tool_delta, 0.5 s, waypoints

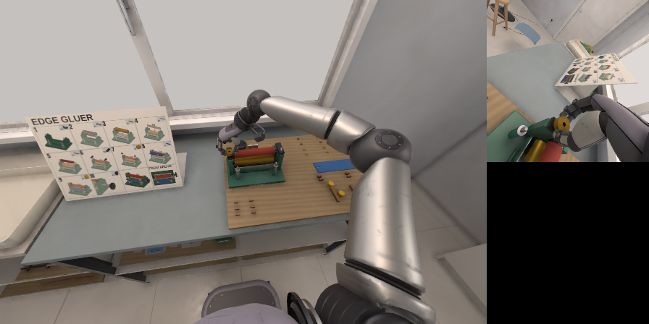R -50 408 407, 2 100 0, -100 2 -1, 19, tips 13 23 104, 20 55 105, 5 55 105, -8 34 49. Base. Head -8 49. Camera 1330, 0 75 66, 100 0 0

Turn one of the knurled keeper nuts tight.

R500502500499501626485t501518494i499493498m499491497r500501499 B500500500
